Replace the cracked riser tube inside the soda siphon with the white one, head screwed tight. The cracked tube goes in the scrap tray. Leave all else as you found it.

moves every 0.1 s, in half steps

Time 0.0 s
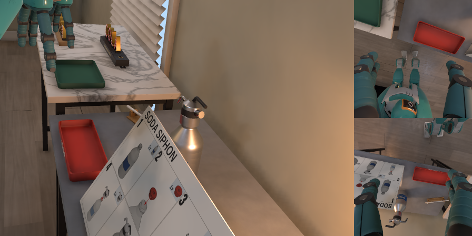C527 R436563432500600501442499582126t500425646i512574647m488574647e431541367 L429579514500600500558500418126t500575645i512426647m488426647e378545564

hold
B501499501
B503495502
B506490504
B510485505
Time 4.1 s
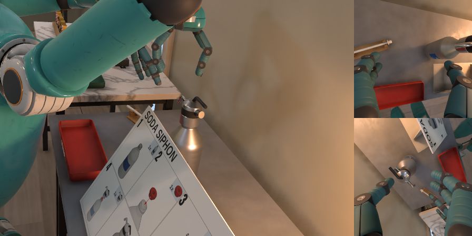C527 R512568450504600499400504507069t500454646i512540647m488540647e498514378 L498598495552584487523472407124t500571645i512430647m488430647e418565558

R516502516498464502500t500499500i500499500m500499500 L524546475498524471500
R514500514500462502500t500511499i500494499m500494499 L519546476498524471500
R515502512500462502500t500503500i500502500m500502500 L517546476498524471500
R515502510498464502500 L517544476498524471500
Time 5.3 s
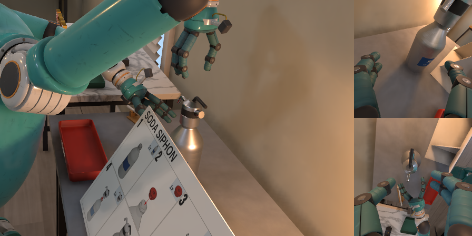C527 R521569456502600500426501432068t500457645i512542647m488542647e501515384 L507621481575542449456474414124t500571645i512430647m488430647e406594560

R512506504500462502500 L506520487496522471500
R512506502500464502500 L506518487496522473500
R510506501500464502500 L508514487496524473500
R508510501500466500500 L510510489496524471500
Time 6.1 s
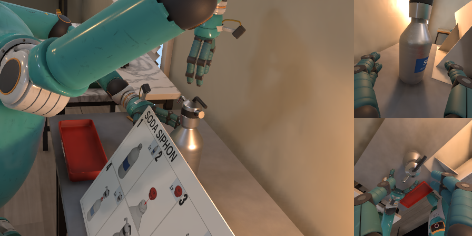C527 R524572456500600500464500407068t500457645i512542647m488542647e504518385 L510626475564510423423496436124t500571645i512430647m488430647e415588557

L503498496499508490500
hold
L500502498
hold
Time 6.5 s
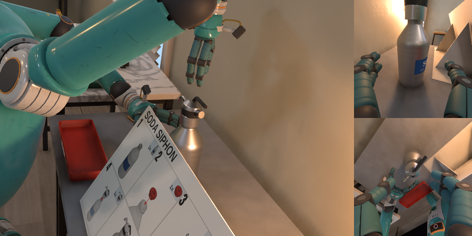C527 R524572457500600500465500406068t500457645i512542647m488542647e504518385 L510626475561507421421500439124t500571645i512430647m488430647e417587556

hold
L505502493
L514504484
L526508469
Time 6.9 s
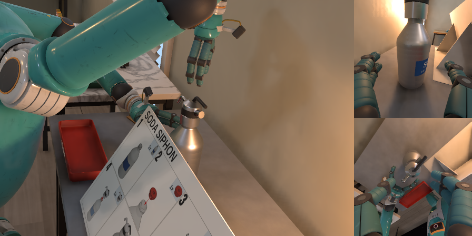C527 R524572457500600500465500406068t500457645i512542647m488542647e504518385 L512627472561507421421500439124t500571645i512430647m488430647e418588554

R500502500 L536510454500500498500
R500514500t500504500i500497500m500497500 L544512443
R498530500t500502500i500498500m500498500 L546514442500500500500t500494500i500504500m500504500
R496552501500498500500t500505500i500497500m500497500 L541510447t500493500i500505500m500505500
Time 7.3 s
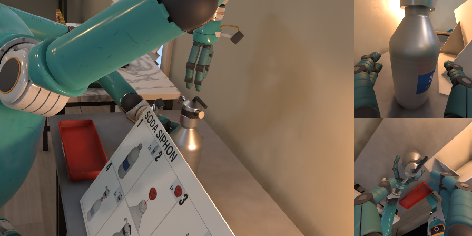C527 R524577457500600500465500406064t500459645i512540647m488540647e505518385 L522629460561506421421500439118t500568645i512433647m488433647e427592543

R496570501500496500500t500499500i500499500m500499500 L534506454i500505500m500505500
R496578501t500499500 L529504462t500497500i500505500m500505500
R496574501500498500500 L524502471t500498500i500504500m500504500
R498556502e512514504 L517500480t500498500i500503500m500503500
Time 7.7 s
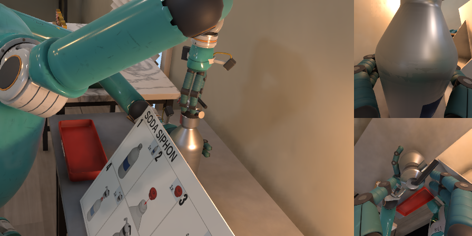C527 R523594457500600499467499406063t500459645i512540647m488540647e507521386 L528630452561507421421500439107t500563645i512439647m488439647e434593532

R500536502500496500500 L510500485t500498500i500505500m500505500
R500518500502480500500 L505500491t500497500
R500506500500466500500t500504500i500496500m500496500 L503500496t500497500i500505500m500505500
R500500500500472500500t500505500i500495500m500495500 L502500500t500496500i500505500m500505500
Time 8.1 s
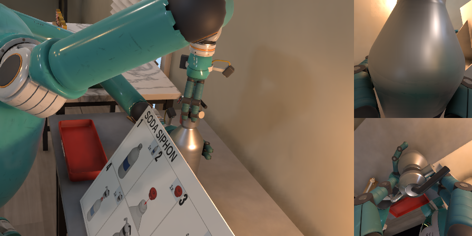C527 R523596457500600500483500401060t500461645i512538647m488538647e508523386 L529630451561507421421500439099t500560645i512443647m488443647e434593531

R500498500500484500500t500505500i500495500m500495500 Lt500502500i500505500m500505500
Rt500505500i500499500m500495500 Li500505500m500505500
Rt500505500m500495500 Li500505500m500505500
Rt500505500i500501500m500495500 Li500505500m500505500
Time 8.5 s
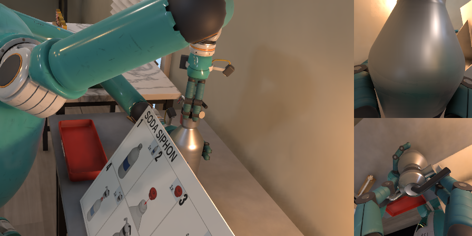C527 R523596457500600500487500401051t500466646i512537647m488532647e508523386 L529630451561507421421500439095t500562645i512450647m488450647e434593531

Rt500499500m500495500 Li500505500m500505500
Rt500499500m500495500 Li500505500m500505500
Rt500505499i500496499m500496499 Li500505500m500505500
Rt500517496i500488498m500489497 Li500505500m500505500
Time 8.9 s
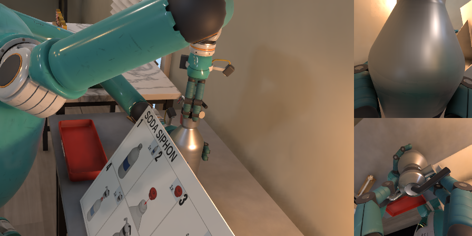C527 R523596457500600500487500401049t500467645i512537647m488529647e508523386 L529630451561507421421500439090t500563645i512455647m488455647e434593531

Rt500527492i500480496m500481494 Li500505500m500505500
Rt500529490i500478495m500478493 Li500505500m500505500
Rt500529490i500479495m500476492 Li500505500m500505500
Rm500474492 Li500505500m500501500
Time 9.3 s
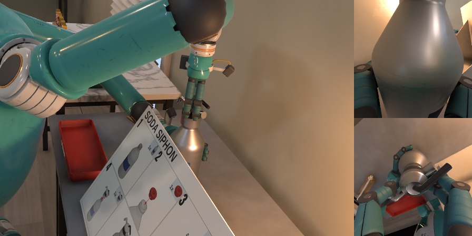C527 R523597457500600500487500401043t500471645i512532646m488529646e508523386 L529630451561507421421500439086t500563645i512460647m488459647e434593531

Ri500481495 Li500501500m500499500
L496500497t500484501i500505500m500505500
R500496500 Lt500473500i500512499m500514499
Lt500465497i500521496m500522496
Lt500470496i500525495m500525495
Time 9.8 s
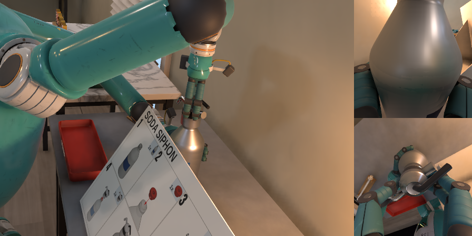C527 R523596457500600500487500401043t500471645i512532646m488529646e508523386 L529630451561507421421500439072t500549645i512461646m488459647e434593531

Lt500474497i500526495m500526495
hold
R500496500500490500500 Lt500476498
R498496500500474500500
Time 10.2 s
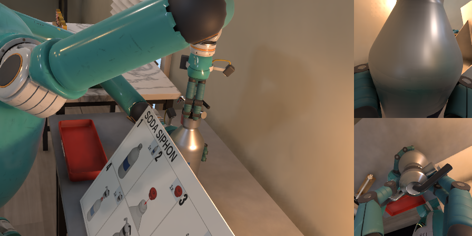C527 R523596457500600500492500400043t500471645i512532646m488529646e508523386 L529630450561507421421500438069t500548645i512462646m488461646e434593531

R498496500498462500500
R500498500498458500500
R502498500498456500500 Lt500475498i500520497m500520497
R502498498498456500500 L496502499
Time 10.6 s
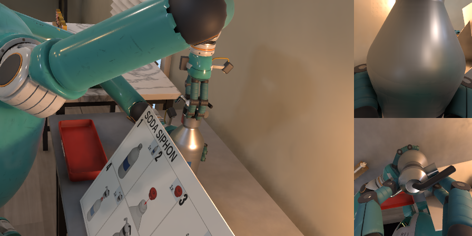C527 R523596457499600500519500402042t500471645i512533647m488526646e509523386 L529630451563507422422499437066t500547645i512465645m488464645e434594531

R502498500500456498500t500528490i500479494m500479493
R502498500500452498500 Li500518497
R502496500498450498500
R502496502500450498500
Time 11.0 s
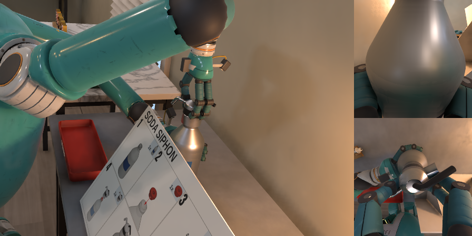C527 R523596457500600500545500411041t500471645i512533647m488526646e509524385 L529630451564507424424499435066t500547645i512464645m488464645e433595531

R502498502500438498500
R502498500500418500500
R502496500498406500500e506512497
R502496502498404498500
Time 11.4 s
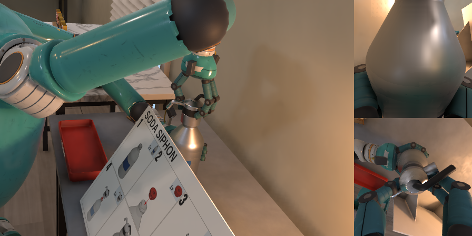C527 R523596457500600499587500450041t500471645i512533646m488526646e510525385 L529630451562506422422499438066t500547645i512465645m488464645e434594531

R502496502500404498500
R502496502500406500500
R502496502500408500500
R499496504500408500500
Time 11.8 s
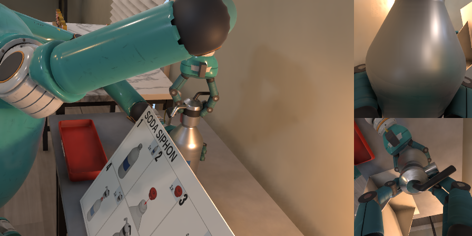C527 R523596457500600499598500518041t500471645i512533646m488526646e510527384 L529630451561506421421500438066t500547645i512465645m488464645e434594531

R499496504500406500500t500514496i500489498m500489497
R499496504500406500500t500499500i500500501m500499500
R497496504500428500500t500499500i500501500m500501500
R497496504500466502500t500498500i500503500m500502500
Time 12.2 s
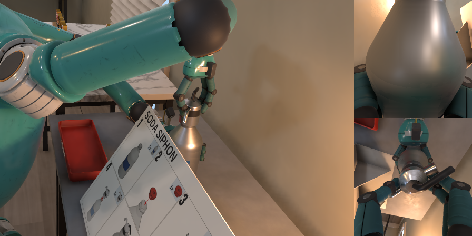C527 R523596457501600499573500568045t500469645i512534647m488528647e511527384 L528630451561505421421501439066t500547645i512465645m488464645e434594531

Rt500498500i500504500m500503500
R497498504502498500500t500492500i500508500m500511500
R498498502502516500500t500490500i500510500m500513500e503506496
R498500502502548500500t500491500i500509499m500510500
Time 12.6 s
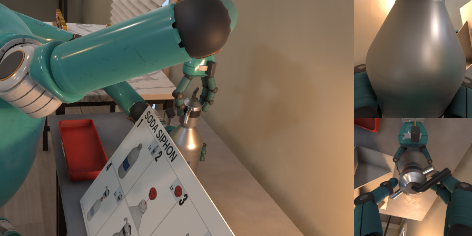C527 R523596457500600500583500556066t500459645i512544647m488540647e511528384 L529630451561506421421501439066t500547645i512465645m488464645e434594531

R500494500500558500500t500496500i500505499m500504500
R498476500500540500500i500498500
R500458498500528500500t500501500i500495500
R500442498500530500500
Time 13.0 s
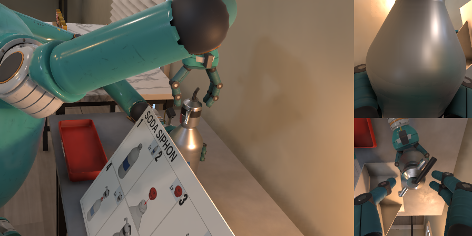C527 R523589457500600500594500534066t500458645i512542646m488540647e510526384 L529630451561506421421501439066t500547645i512465645m488464645e434594531

R500440500500530500500i500497500
R500452502500524500500
R500470500500538500500
R500486500500568500500e498496502
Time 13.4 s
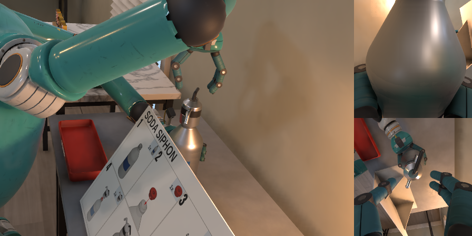C527 R523580457500600500600500506065t500459645i512540646m488540647e508524384 L529630451561506421421501439066t500547645i512465645m488464645e434594531

R500498500500590498500e500498502
R500502500500598498500
R500500500500598500500
R500500498500598500500
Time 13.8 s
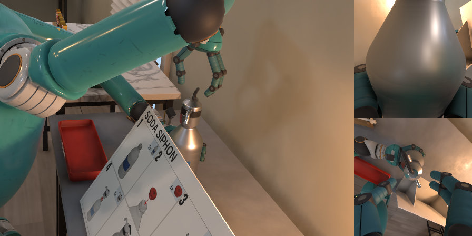C527 R523580457500600500571500430065t500459645i512540646m488540647e507522385 L529630451561506421421501439066t500547645i512465645m488464645e434594531

R500500498500598498500
R500500500502598498500
R500500500502598498500
R500500500500598500500e498496502
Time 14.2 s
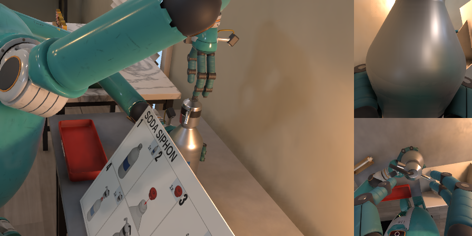C527 R523580457500600500505500400065t500459645i512540646m488540647e506520385 L529630451561506421421501439066t500547645i512465645m488464645e434594531

R500500500500598500500
R502500500500598498500
R500498500500598498500
R500500500502598500500
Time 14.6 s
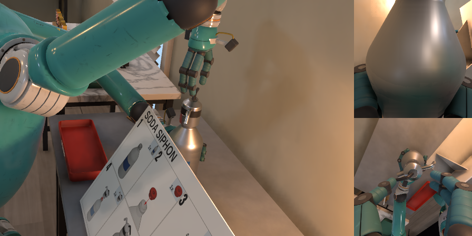C527 R523580457500600500443500418065t500459645i512540646m488540647e505518385 L529630451561506421421501439066t500547645i512465645m488464645e434594531

R500500498502598500500
R500500498500598498500
R500500500500598498500e492490503
R500500500500598498500
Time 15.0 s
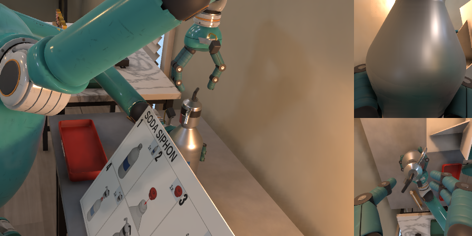C527 R523580457500600500402500478065t500459645i512540646m488540647e502515386 L529630451561506421421501439066t500547645i512465645m488464645e434594531

R502500500502598500500e494492503
R500500500502598500500e498498500
R500500498500598500500
R500500498500598498500e500500500
